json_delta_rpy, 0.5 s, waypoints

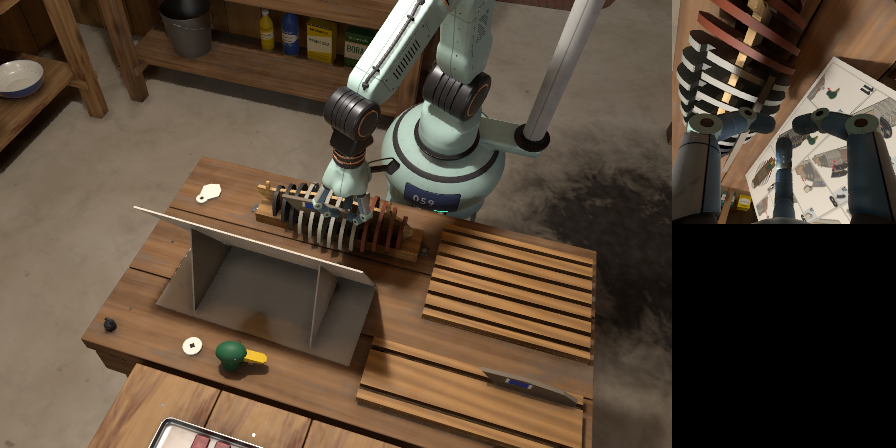R 353 -154 1003, 5 -1 -100, 100 -1 5, 20, tips 0 -18 133, 15 9 133, -15 9 133. Base. Camera 1077 29 1882, -61 -17 -77, -29 96 2

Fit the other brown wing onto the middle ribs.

{"arm": {"position": {"x": 87.1, "y": 181.8, "z": -11.8}, "rotation": {"roll": 0.6, "pitch": 0.8, "yaw": -0.1}, "thumb": {"thumb_x": 0.0, "thumb_y": -0.2, "thumb_z": 0.1}, "index": {"index_x": 0.2, "index_y": 0.2, "index_z": 0.2}, "middle": {"middle_x": -0.1, "middle_y": 0.1, "middle_z": 0.1}}}
